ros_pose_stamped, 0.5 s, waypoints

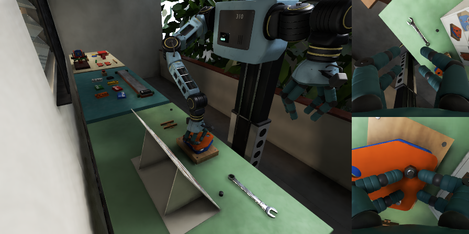R 331 61 59, 0 0 -100, 93 36 0, 19, tips 19 -18 109, 19 18 109, -19 17 109, -19 -18 109. L 261 430 382, 0 0 -100, 79 -61 0, 30, tips 19 23 131, 19 -23 131, -19 -23 131, -19 23 131. Base. Camera 746 645 620, -41 -76 -50, -88 48 -2
right_pose: {position: {x: 0.3313, y: 0.0612, z: 0.0586}, orientation: {x: -0.566, y: -0.824, z: -0.002, w: 0.000}}
right_gripper: {position: 0.0194}
right_thumb: {thumb_x: 0.0186, thumb_y: -0.0178, thumb_z: 0.1094}
right_index: {index_x: 0.0186, index_y: 0.0178, index_z: 0.1090}
right_middle: {middle_x: -0.0186, middle_y: 0.0173, middle_z: 0.1085}
right_ring: {ring_x: -0.0186, ring_y: -0.0177, ring_z: 0.1090}
left_pose: {position: {x: 0.2610, y: 0.4299, z: 0.3821}, orientation: {x: -0.897, y: -0.443, z: -0.001, w: 0.001}}
left_gripper: {position: 0.0302}
left_thumb: {thumb_x: 0.0185, thumb_y: 0.0232, thumb_z: 0.1308}
left_index: {index_x: 0.0186, index_y: -0.0232, index_z: 0.1309}
left_middle: {middle_x: -0.0186, middle_y: -0.0230, middle_z: 0.1309}
left_ring: {ring_x: -0.0186, ring_y: 0.0230, ring_z: 0.1307}
base: {forward: 0.0000, left: 0.0000, turn_left: 0.000}

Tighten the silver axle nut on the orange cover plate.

right_pose: {position: {x: 0.3309, y: 0.0609, z: 0.0588}, orientation: {x: -0.559, y: -0.829, z: -0.002, w: 0.000}}
right_gripper: {position: 0.0096}
right_thumb: {thumb_x: 0.0186, thumb_y: -0.0128, thumb_z: 0.1094}
right_index: {index_x: 0.0186, index_y: 0.0128, index_z: 0.1090}
right_middle: {middle_x: -0.0186, middle_y: 0.0133, middle_z: 0.1095}
right_ring: {ring_x: -0.0186, ring_y: -0.0127, ring_z: 0.1090}
left_pose: {position: {x: 0.2611, y: 0.4294, z: 0.3823}, orientation: {x: -0.897, y: -0.443, z: -0.002, w: 0.002}}
left_gripper: {position: 0.0299}
left_index: {index_x: 0.0186, index_y: -0.0225, index_z: 0.1309}
left_ring: {ring_x: -0.0186, ring_y: 0.0223, ring_z: 0.1308}
base: {forward: -0.0002, left: 0.0002, turn_left: 0.000}
